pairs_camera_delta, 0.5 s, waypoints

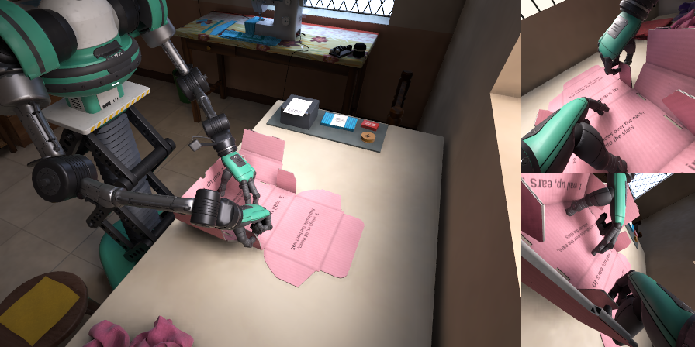R -8 167 803, 31 82 49, 49 -58 66, 0, tips 18 36 106, 19 51 106, 6 45 68, -10 40 59, -21 39 53. L -72 77 938, -12 87 47, -81 -36 47, 93, tips 15 6 124, 24 -102 125, 6 -103 125, -10 -40 67, -21 -39 60. Base. Camera 697, 0 -75 -66

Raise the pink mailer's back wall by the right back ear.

R: position x=+1 y=+2 z=+0 rotation rx=+0.0 ry=+0.0 rz=+0.1 grip=+1 thumb thumb_x=+1 thumb_y=+11 thumb_z=-5 index index_x=+2 index_y=-7 index_z=-5 middle middle_x=+0 middle_y=+0 middle_z=-5 ring ring_x=+0 ring_y=+1 ring_z=-2 little little_x=+0 little_y=+1 little_z=-2 | L: position x=-5 y=+12 z=+15 rotation rx=+0.3 ry=-0.5 rz=-0.2 grip=-15 thumb thumb_x=+2 thumb_y=-2 thumb_z=+0 index index_x=+0 index_y=-1 index_z=+0 middle middle_x=-1 middle_y=+7 middle_z=+1 ring ring_x=+0 ring_y=+1 ring_z=+0 little little_x=+0 little_y=-1 little_z=+0 | base forward=+0 left=+0 turn_left=+0.0
